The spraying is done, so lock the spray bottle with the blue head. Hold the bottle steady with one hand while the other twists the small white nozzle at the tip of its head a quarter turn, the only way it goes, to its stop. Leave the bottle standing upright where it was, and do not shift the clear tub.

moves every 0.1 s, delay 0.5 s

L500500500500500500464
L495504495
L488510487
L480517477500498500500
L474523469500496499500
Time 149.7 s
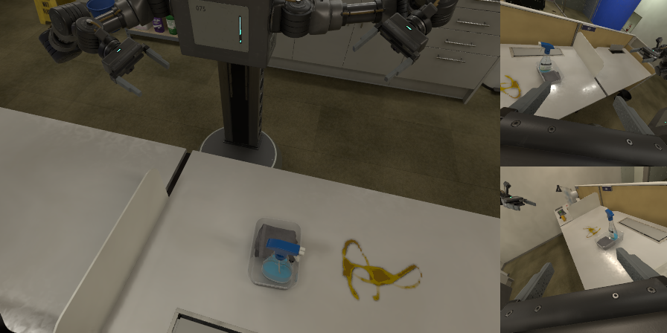C553 R432630422583533455448514416110e336643485 L577615420423545455442480579110e633620506

L469527464499495498500
L467529461498493498500
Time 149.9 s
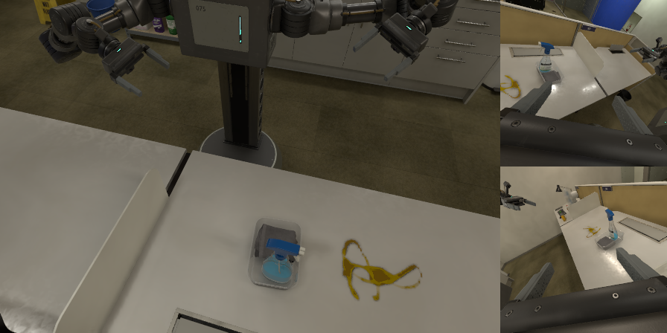C553 R432630422583533455448514416110e336643485 L577615419423545455442480579092e633621505

L467529460498490497500
L468530460499489497500
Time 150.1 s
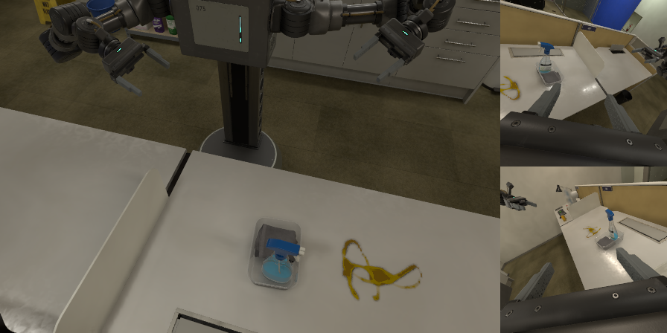C553 R432630422583533455448514416110e336643485 L573619415424545454441480578074e633622502

L468530460499488497500
L468530459499487496500
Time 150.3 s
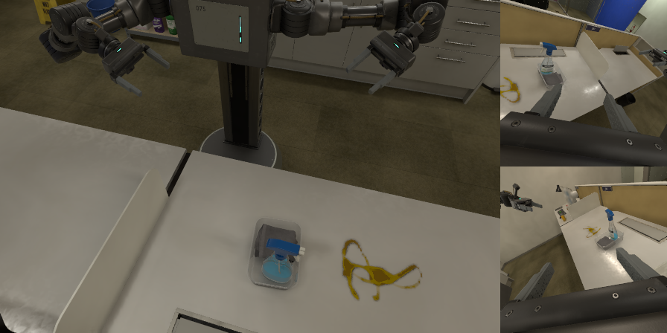C553 R432630422583534455448514416110e336643485 L567625407426546451438481576074e632622496

L468530459499487496500
L469530459499487496500
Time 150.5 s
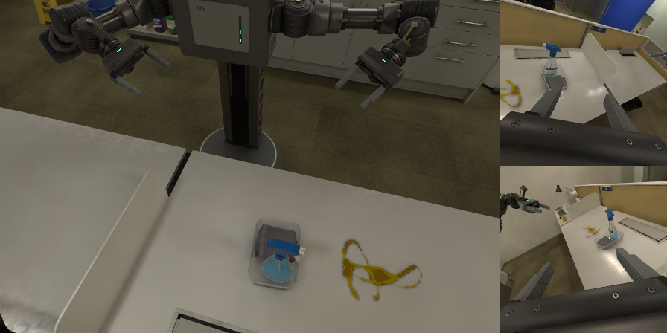C553 R432630422583534455448514416110e336643485 L560631398430547446433483572074e631623489

L470530459499487496500
L470531459499486495500e468511450
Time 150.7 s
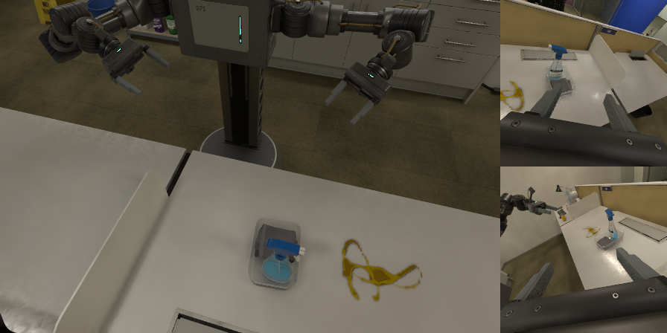C553 R432630422583534455448514416110e336643485 L554637389436549441427485566074e629624480

L471531459500485495500e462510451
L472530459500484495500e456514451
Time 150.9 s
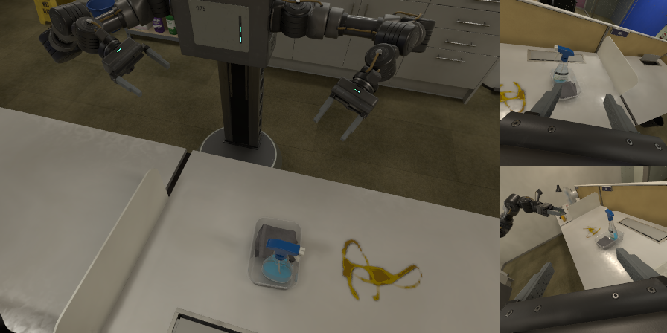C553 R432630422583534455448514416110e336643485 L547644380443550435421487560074e626627469

L473531460501483494500e451516452
L475529460501483494500e447511457
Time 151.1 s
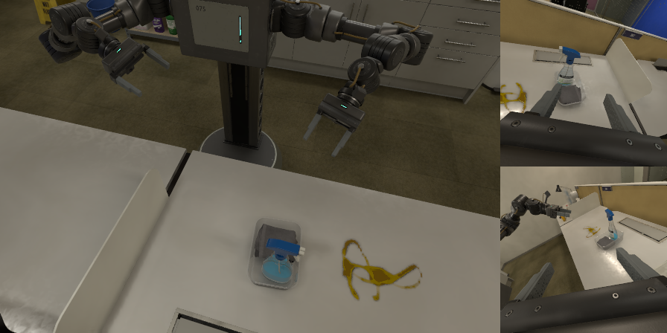C553 R432630422583534455448514416110e336643485 L541650371451551430415490552074e620630458

L480524466501487496500
L487520475500493497500
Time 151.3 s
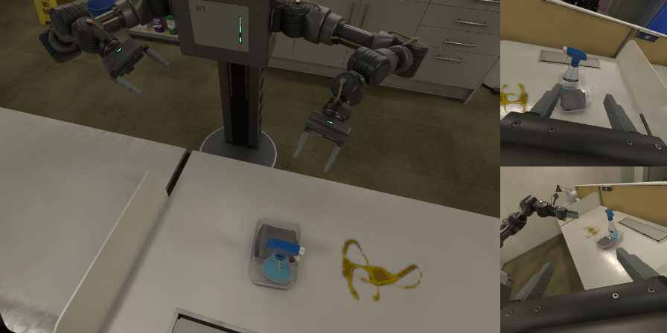C553 R432630422583533455448514416110e336643485 L536657361460553425410493543074e613632447

L494512485
L498505493500499500500
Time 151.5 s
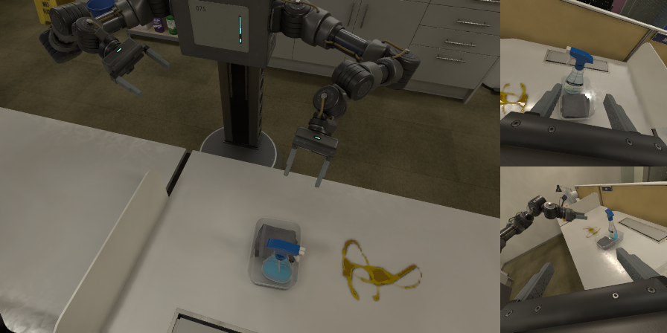C553 R432631422583534455448514416110e336643485 L530664353472555422405496532074e603636437

hold
hold
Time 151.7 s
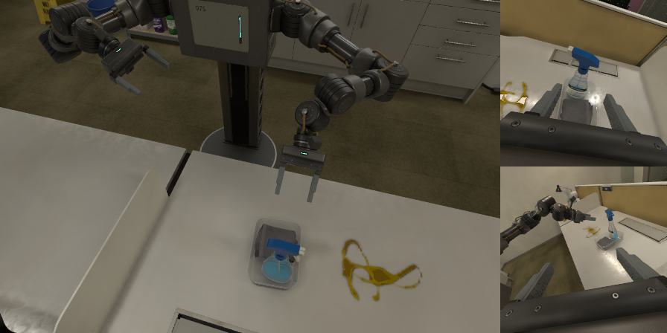C553 R432630421583533455448514416110e336643485 L526669344481557420402499522074e594637429

hold
hold
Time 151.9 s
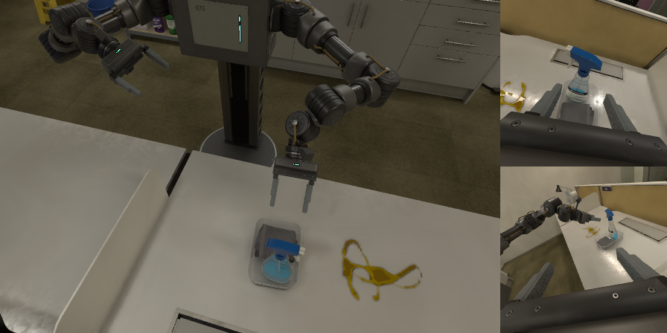C553 R432631422583533455448514416110e336643485 L524672341484557420402500520074e591639427

L499510492500500500484
L496521482
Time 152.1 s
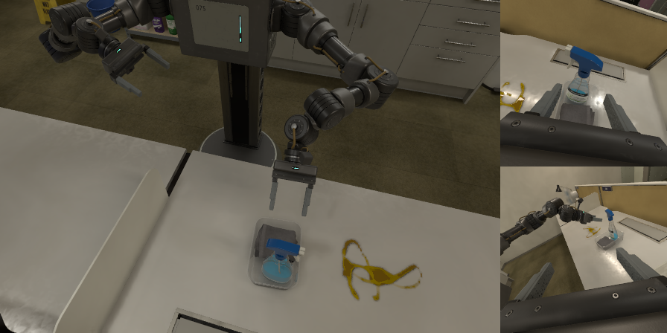C553 R432630422583534455448514416110e336643485 L524672340484557420402500520074e590639427

L493533472
L491538465
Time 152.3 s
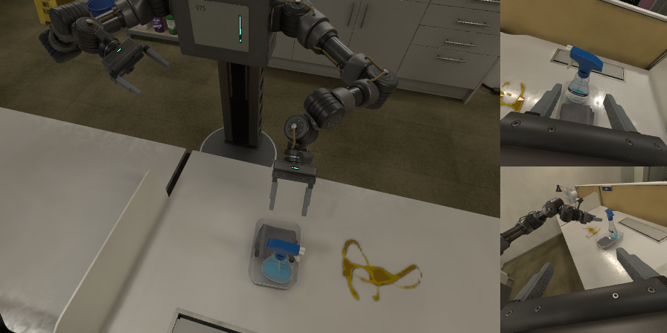C553 R432630422583533455448514416110e336643485 L524672340484557420402500520074e591639427

L490538459
L490533458
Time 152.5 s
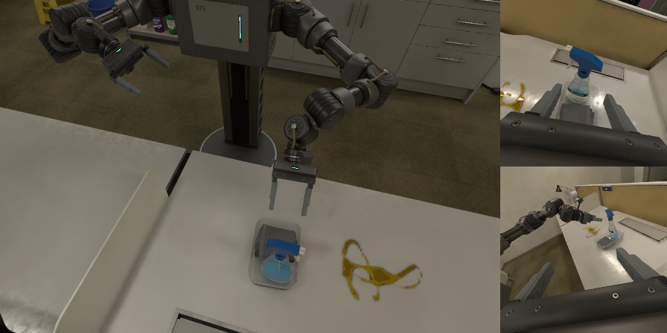C553 R432630422583533455448514416110e336643485 L524673339484557419402500520074e590640427

L491525465
L494518475
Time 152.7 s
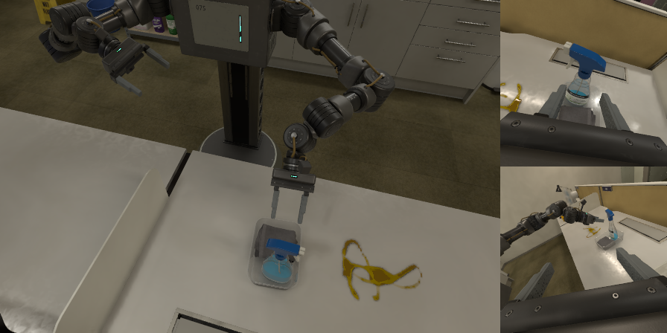C553 R432630422583533455448514416110e336643485 L523680333484557420402500520058e587643425

L497509487
hold
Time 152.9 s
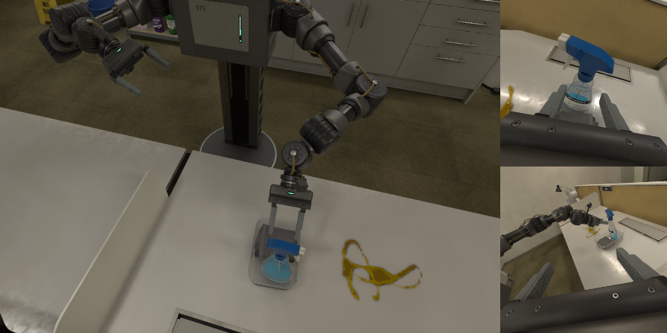C553 R432630422583534455448514416110e336643485 L521688325484558420402500520058e581647423

L500499500499499500500
L500499500499499500460
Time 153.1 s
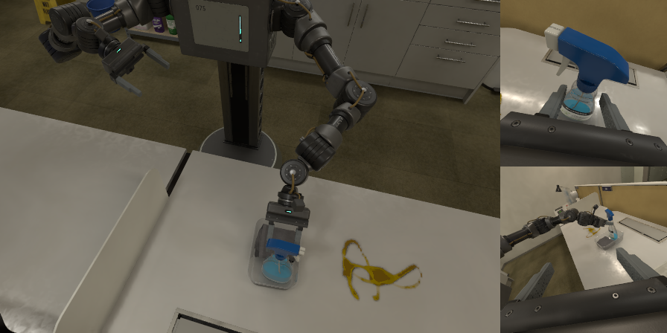C553 R432631422583534455448514416110e336643485 L520694316484558420402500520058e574650420

L500500500500500500460
L500500500500500500460
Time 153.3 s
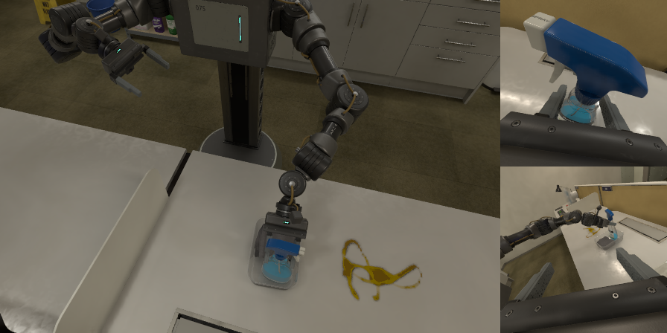C553 R432631422583533455448514416110e336643485 L519697313484557420402500520058e570651419

L500499500500500500460
L500499500500500500490
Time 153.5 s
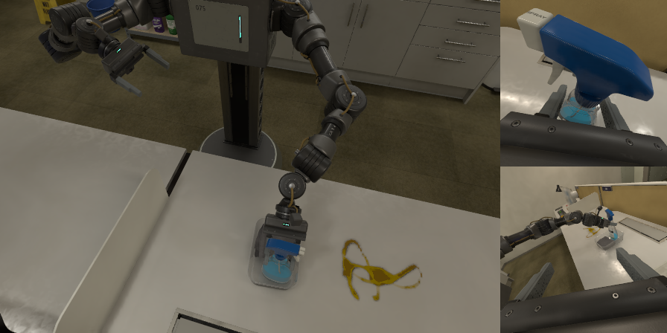C553 R432630422583533455448514416110e336643485 L519697313484557419402500519058e570651419

L500499500500500500490
L500499500500500500490
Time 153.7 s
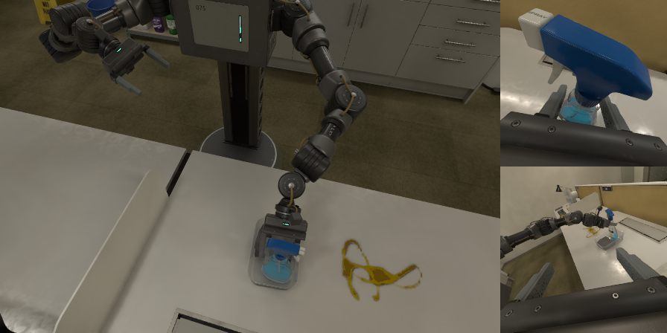C553 R432630422583533455448514416110e336643485 L519697313484557419402500519052e570651419

hold
hold
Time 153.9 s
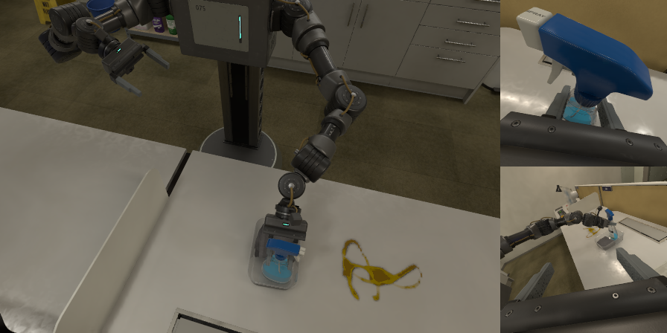C553 R432630422583533455448514416110e336643485 L519697313484557419402500519047e570651419

L500499501
hold
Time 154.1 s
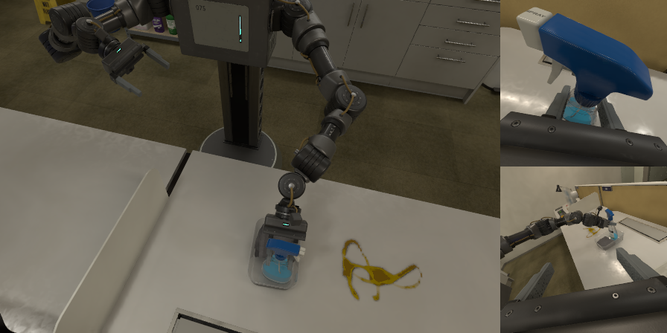C553 R432630422583533455448514416110e336643485 L519697313484557419402500519047e570651419

hold
hold
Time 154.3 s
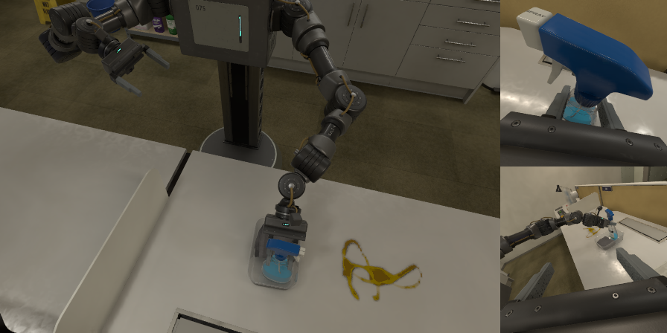C553 R432630422583533455448514416110e336643485 L519697313484557419402500519047e570651419

R506501497500499500460 L500486500
R514502494500498500460 L500471500
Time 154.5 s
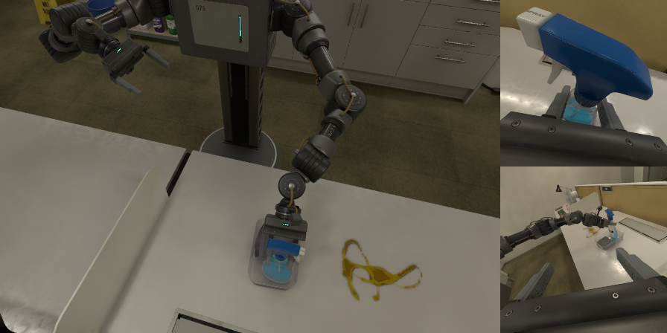C553 R432630422583533455448514416110e336643485 L519697313484557419402500519047e570651419

R522502491499495499460 L500455503500502500500
R527503490498490498460 L498449508500506500500
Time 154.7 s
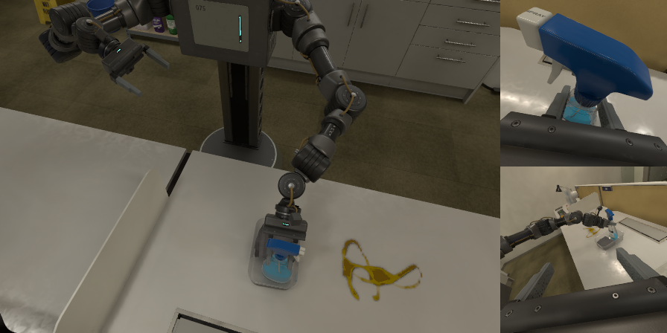C553 R432630422583533455448514416110e336643485 L519697313484557419402500519047e570651419

R527503490497486497460 L496457519500514500500
R526502492496484497466 L494472530500522500500
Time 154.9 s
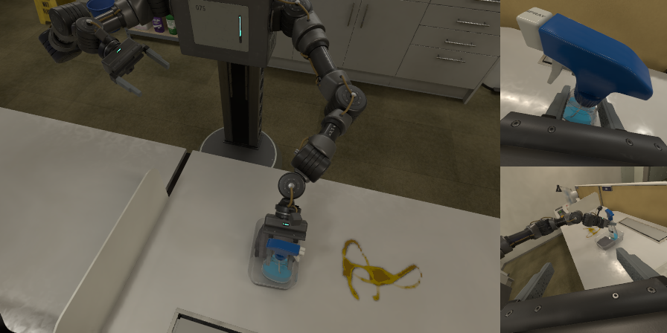C553 R433631421583533455449514415108e336643484 L519695313484557419402500519047e570650419

R525501493496483497500 L493482538500527500500
R524501494497483496500 L493486541500528500500
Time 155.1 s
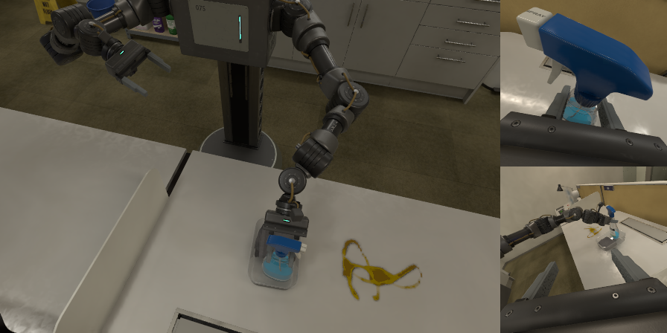C553 R437631419584533458451514414079e339644480 L519686313484557420402500520047e572646418

R523502495498483496500 L493488545500529501500
R521502496498483496500 L492490549500529501500
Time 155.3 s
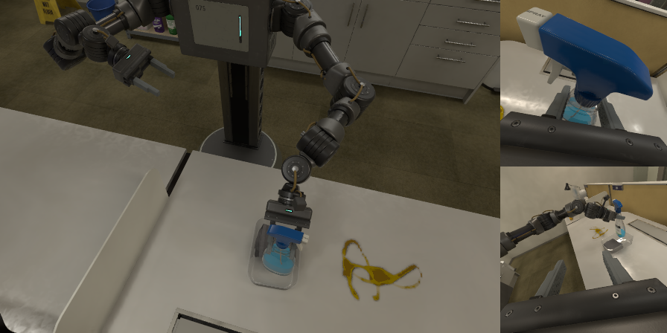C553 R443632417589530466461513409050e344645476 L518676317477557421404500529047e576641419

R521501496498484496500 L492491553500528500500
R521501497498484496500 L492491557500528500500
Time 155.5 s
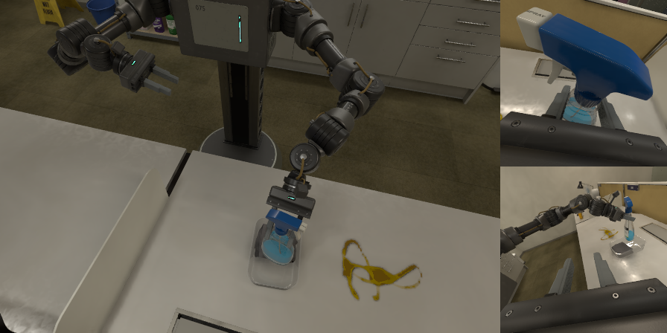C553 R449632416593527477473511404031e348646471 L516672325462557427411500546047e583639422

R521502498498483496500 L492491560500529500500
R520502498498482496500 L492492563500529500500
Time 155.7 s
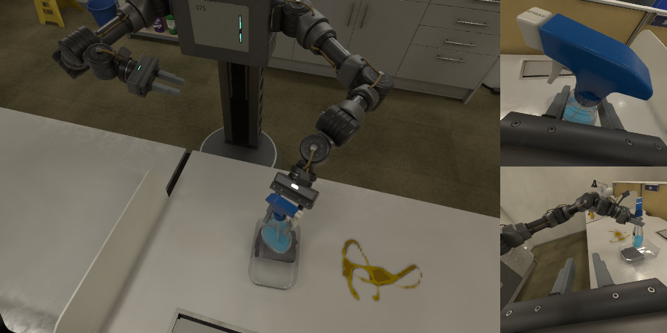C553 R454633415596524489486510402031e353646467 L514670334448557436423500564047e589638426

R519501499499483496500 L493493564500528500500
R519501500499483495500 L493493566500528500500e512493509
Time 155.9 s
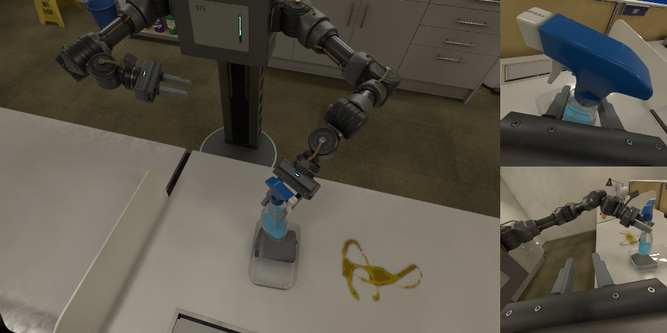C553 R459633414598521501499509400031e358645463 L512668345436557448437500578047e594637429

R518501502499483495500 L494494567500528500500e510492507
R518501502500483495500 L494495568500529500500
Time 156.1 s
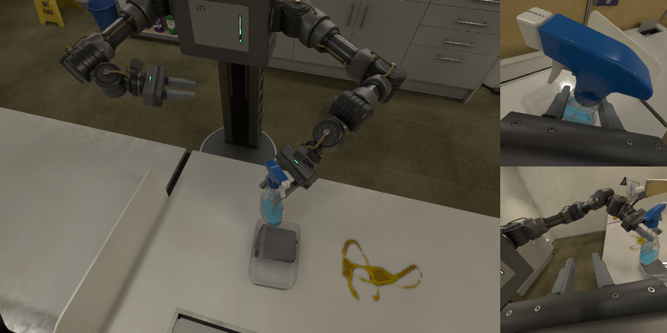C553 R463633414598518513512508401031e364642458 L510666357427557462454500589047e598636432

R517500503500483496500 L495495568500529501500
R516500504500483496500 L495495566500529501500
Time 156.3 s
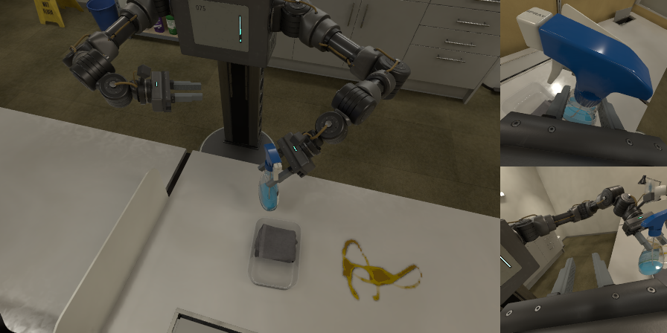C553 R467634414595515526525506403031e371638454 L508665370421557478473500596047e601635435

R516500506501483495500 L495495567500529500500
R516500508501484495500 L495495566500527500500
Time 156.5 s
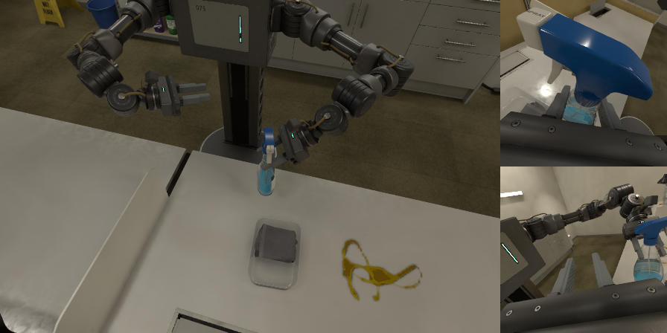C553 R471634414592511538538505407031e379633450 L506663384418557494493501600047e603633436

R518500511501486496500 L495496565500524500500
R519500512500489497500 L496496561500519500500
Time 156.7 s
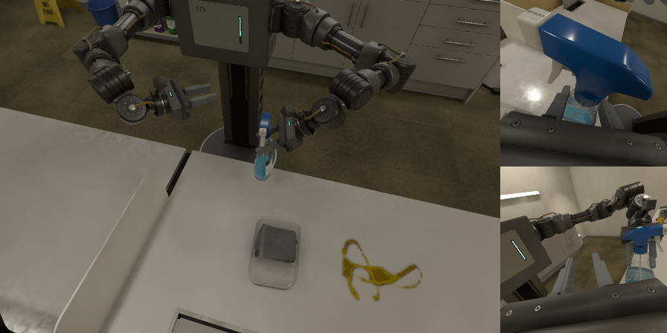C553 R475634415587508549549503413031e388626447 L504662398418557510513501599047e604633437

R518501512500493498500 L497497551501512500500
R513500510 L498498536501506501500
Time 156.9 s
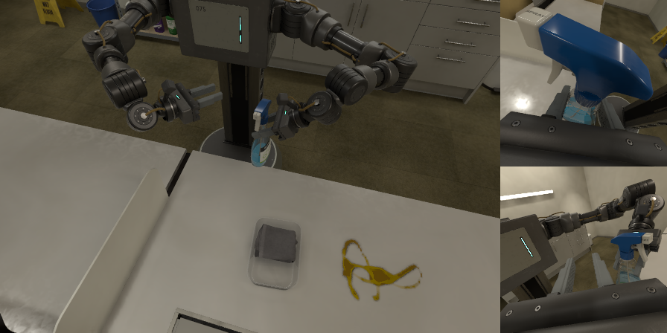C553 R478634416580505560560502420031e398622445 L502662412422557527533501594047e604632437

R507500506 L498499519e504498503
Le502497501
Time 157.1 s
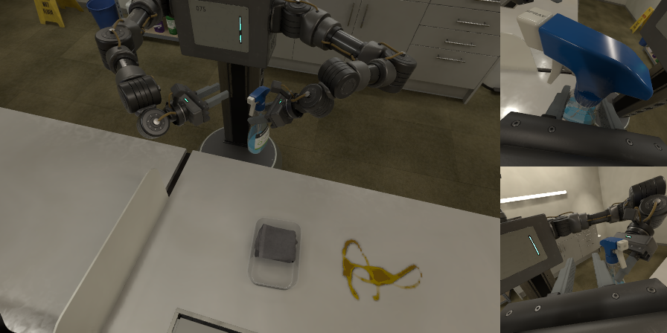C553 R482634418573502568568501427031e406621444 L501661425428557539549501587047e603632436

L499499501
hold
